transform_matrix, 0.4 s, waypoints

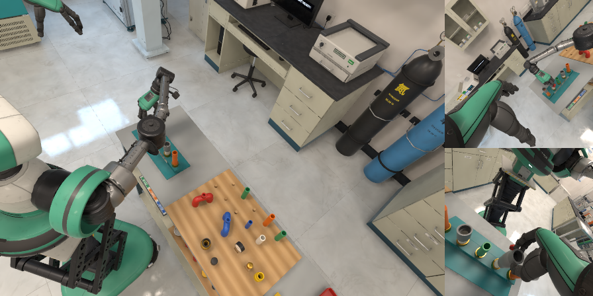R 536 -129 184, 1 0 -100, -85 52 0, 27, tips 14 25 124, 25 67 125, 6 67 125, -10 43 56, -22 42 51. L 481 133 565, 0 0 -100, -62 78 0, 96, tips 15 12 123, 21 -106 124, 4 -106 125, -13 -107 122, -28 -104 102. Base. Camera -155 -541 1111, 57 4 -82, 27 -95 15
right matrix: -0.524 -0.852 0.006 0.536 -0.852 0.524 0.004 -0.129 -0.007 -0.003 -1.000 0.184; gripper: 0.027; thumb: 0.014 0.025 0.124; index: 0.025 0.067 0.125; middle: 0.006 0.067 0.125; ring: -0.010 0.043 0.056; little: -0.022 0.042 0.051
left matrix: -0.784 -0.621 0.000 0.481 -0.621 0.784 0.000 0.133 0.000 0.000 -1.000 0.565; gripper: 0.096; thumb: 0.015 0.012 0.123; index: 0.021 -0.106 0.124; middle: 0.004 -0.106 0.125; ring: -0.013 -0.107 0.122; little: -0.028 -0.104 0.102
base: 0.000 0.000 0.000

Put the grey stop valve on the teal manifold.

right matrix: -0.524 -0.852 0.006 0.536 -0.852 0.524 0.004 -0.129 -0.007 -0.003 -1.000 0.173; gripper: 0.012; thumb: 0.016 0.037 0.121; index: 0.024 0.061 0.124; middle: 0.006 0.063 0.124
left matrix: -0.784 -0.621 0.000 0.480 -0.621 0.784 0.000 0.133 -0.001 0.000 -1.000 0.565
